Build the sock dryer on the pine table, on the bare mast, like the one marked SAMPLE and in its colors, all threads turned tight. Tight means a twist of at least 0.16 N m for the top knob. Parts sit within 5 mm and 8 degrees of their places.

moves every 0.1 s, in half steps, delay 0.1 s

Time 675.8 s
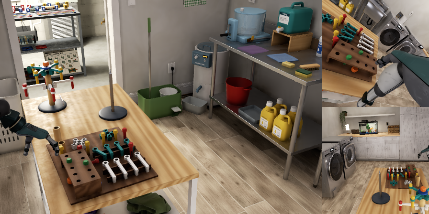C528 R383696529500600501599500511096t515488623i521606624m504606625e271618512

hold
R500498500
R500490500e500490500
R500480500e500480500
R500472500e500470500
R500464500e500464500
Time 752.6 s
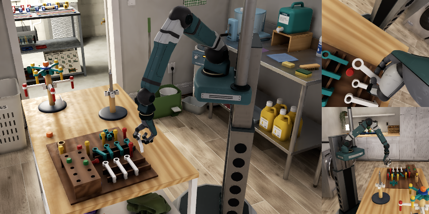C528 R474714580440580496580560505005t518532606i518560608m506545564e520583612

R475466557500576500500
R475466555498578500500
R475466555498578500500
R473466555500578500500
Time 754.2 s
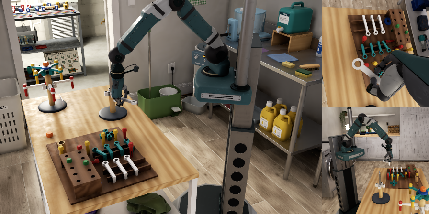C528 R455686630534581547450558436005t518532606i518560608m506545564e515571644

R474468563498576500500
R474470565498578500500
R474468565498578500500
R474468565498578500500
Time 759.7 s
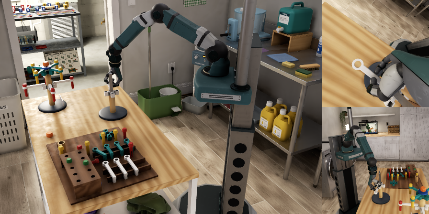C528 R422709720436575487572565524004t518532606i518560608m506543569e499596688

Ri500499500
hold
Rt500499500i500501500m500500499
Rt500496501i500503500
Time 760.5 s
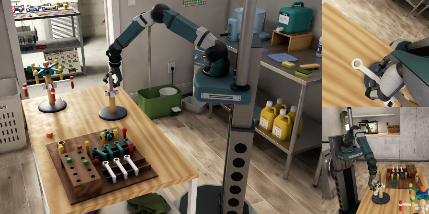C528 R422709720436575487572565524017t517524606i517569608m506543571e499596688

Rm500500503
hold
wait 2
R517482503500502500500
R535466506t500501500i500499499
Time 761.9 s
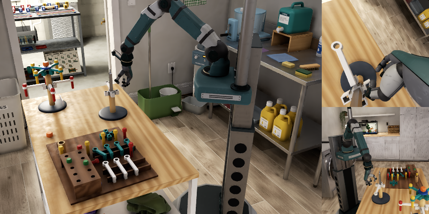C528 R442706706455578457547562563015t517525606i517568608m506544573e509581684

R522508438504424497500m500500501
R522508438504424497500
R522510436504422497500
R522510436504422497500
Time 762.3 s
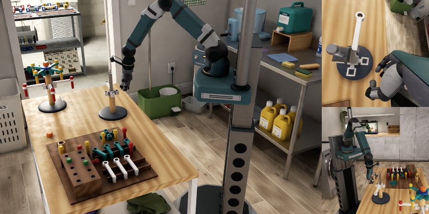C528 R448708692485581443508559581014t517526606i517567608m506543574e508579679

R520508436504422497500
R518506436504422497500
R518508436504422497500
R518508434504424497500
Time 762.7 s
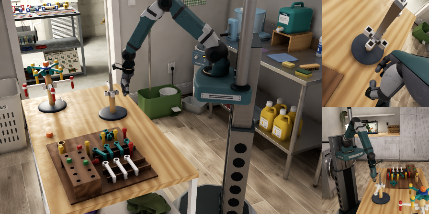C528 R453709679520582447463557574014t517526606i517567608m506543574e507579673

R518508434504424497500
R518508434504422497500
R518508434504422499500
R516508435504424499500
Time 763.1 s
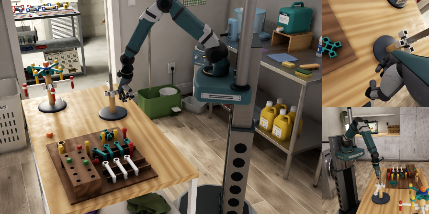C528 R458711666546583468430556544014t517526606i517567608m506543574e506579665

R516508435504424497500
R516508435504424497500
R516508435502422500500
R518508434502422500500
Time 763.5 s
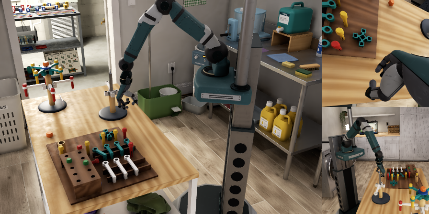C528 R461713654556583499417556502014t517526606i517567608m506543574e505580657

R518508436502424500500
R518508436502424500500
R518508436502424500500
R520508436502424498500
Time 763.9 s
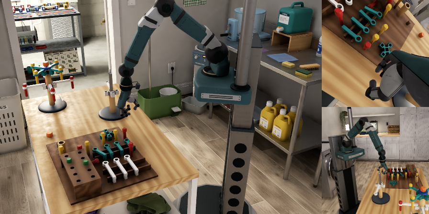C528 R465715642548582531429557458014t517526606i517567608m506543574e505580647

R520508438504422497500
R518508438502422500500
R516508439502424500500
R518508438502424500500
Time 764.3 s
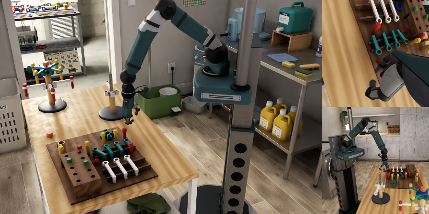C528 R468716629524581553463558428014t517526606i517567608m506543574e506581637

R519508440502424500500
R517508441502424500500
R517508441502424500500
R515508441502422500500
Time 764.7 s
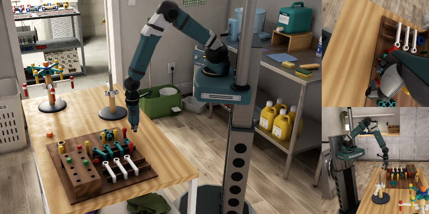C528 R470718617492580559507559420014t517526606i517567608m506543574e509583627

R515508441502422500500
R513508441502424500500
R513508441502424500500
R513510441500422500500
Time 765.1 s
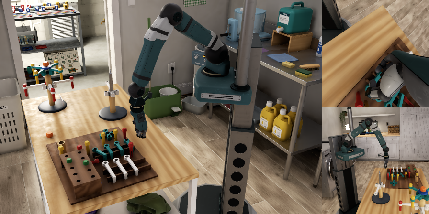C528 R472720604462580547548560437014t517526606i517567608m506543574e512584619

R513510441500422500500
R510508440500422500500
R510508440502424500500
R508510440502424500500
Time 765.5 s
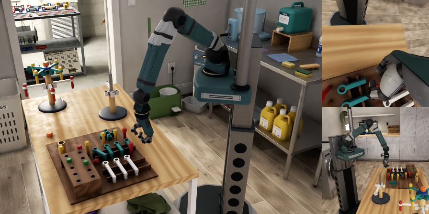C528 R473722590443580519575561473014t517526606i517567608m506543574e515587612

R506512438500424500500
R502514439500426500500
R496524438500430500500
R488532437500436500500
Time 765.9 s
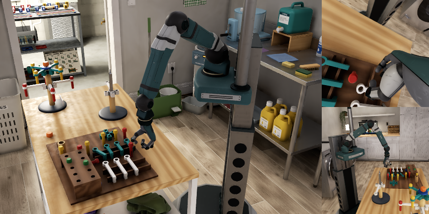C528 R474725576441580488578560516014t517526606i517567608m506543574e517592606

R481538448500454500500
R478538465500474500500
R485526484500490500500
R495510495
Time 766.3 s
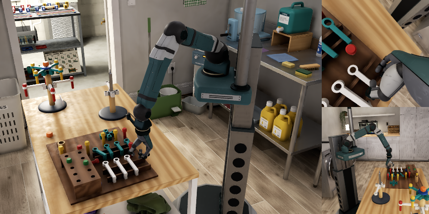C528 R470732566447580472571560538014t517526606i517567608m506543574e514600602

hold
hold
R491510497
R483520495
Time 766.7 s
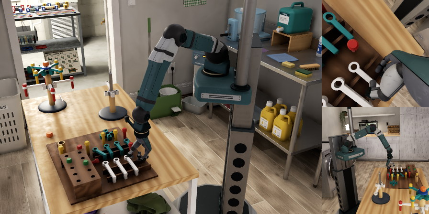C528 R470733565447580472570560538014t517526606i517567608m506543574e514601602

R483524493
R485522492
hold
R498504500
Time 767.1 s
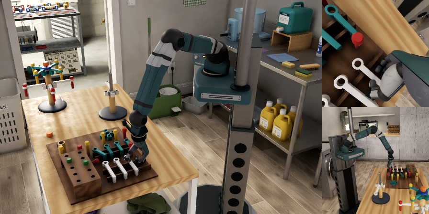C528 R467738564447580472571560538014t517526606i517567608m506543574e512607601

hold
R500500500
Rt501505500i501495500
hold
Ri501495500
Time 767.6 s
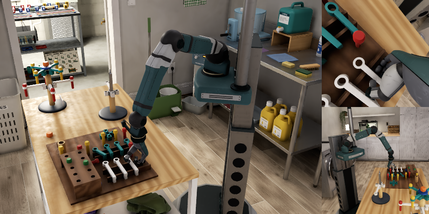C528 R467738564447580472571560538010t517529606i518564608m506543574e512607601

Ri500495500
Rt500502500i500495500
Rt500502500i500495500
Rt500499500i500499500
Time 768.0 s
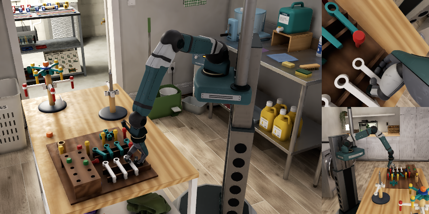C528 R467738564447580472571560538005t517531607i518559608m506543574e512606601

Rt500501498i500498498m500500499
Rt501503498i501497498m500500497
Rt501504498i501496498
Rm500500497
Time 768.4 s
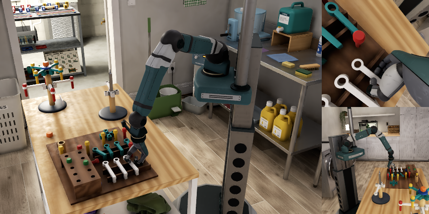C528 R467738564447580472570560538005t518532606i518559608m507544572e512606601

Rm500500497
Rm500500497
R500496500
R500476500m500500497
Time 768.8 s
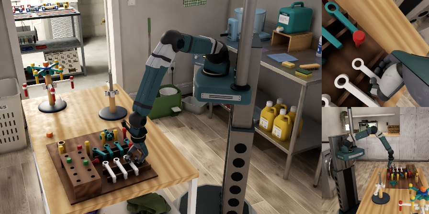C528 R467738564447580472570560538004t518532606i518559608m507544568e512606601

R500454500
R500434502
R499426506500506500500t499502499m500501498
R493432530500524500500
